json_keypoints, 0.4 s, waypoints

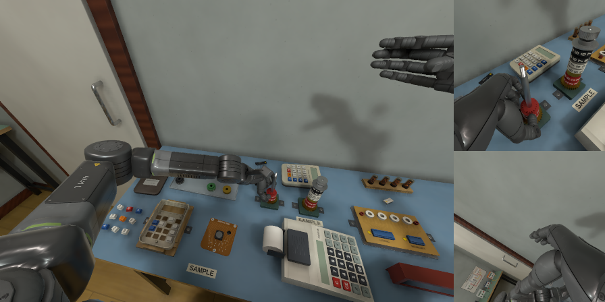R 461 -114 505, -19 98 -3, 98 19 -1, 96, tips 15 -12 123, 21 106 124, 4 106 125, -13 107 122, -28 104 102. L 495 21 49, -10 -50 -86, -98 20 0, 19, tips 17 -23 107, 17 -69 108, 6 -45 63, -10 -44 56, -22 -42 51. Camera 103 30 568, 70 28 -65, 36 -93 -2
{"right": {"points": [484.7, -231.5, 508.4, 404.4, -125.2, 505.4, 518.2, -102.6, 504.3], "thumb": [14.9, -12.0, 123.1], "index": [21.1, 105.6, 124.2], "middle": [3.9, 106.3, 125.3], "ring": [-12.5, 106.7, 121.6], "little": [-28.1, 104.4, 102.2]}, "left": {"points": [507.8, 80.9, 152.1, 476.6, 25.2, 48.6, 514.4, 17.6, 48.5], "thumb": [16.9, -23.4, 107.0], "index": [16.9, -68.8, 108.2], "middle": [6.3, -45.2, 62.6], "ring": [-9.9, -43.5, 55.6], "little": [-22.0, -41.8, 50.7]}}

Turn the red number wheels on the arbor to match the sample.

{"right": {"points": [484.8, -231.4, 508.6, 404.5, -125.1, 505.4, 518.2, -102.5, 504.4]}, "left": {"points": [511.7, 79.6, 148.3, 483.9, 24.3, 44.9, 506.4, 18.1, 44.8], "thumb": [16.9, -33.4, 104.0], "index": [18.9, -57.8, 104.2], "middle": [6.3, -44.5, 62.4], "ring": [-10.1, -43.7, 55.4], "little": [-21.7, -41.8, 50.6]}}
